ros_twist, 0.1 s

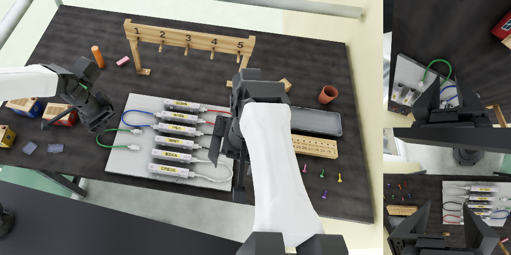R 308 -247 198, 3 -3 -100, 0 100 -3, 75. L 392 180 35, 9 -30 -95, 72 68 -15, 35. Camera 99 -177 781, 45 8 -89, 23 -97 3

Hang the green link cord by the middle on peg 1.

right_twist: {linear: {x: 0.000, y: 0.000, z: 0.000}, angular: {x: 0.00, y: 0.00, z: 0.00}}
right_gripper: {position: 0.075}
left_twist: {linear: {x: 0.008, y: 0.005, z: -0.017}, angular: {x: 0.01, y: -0.04, z: 0.16}}
left_gripper: {position: 0.035}
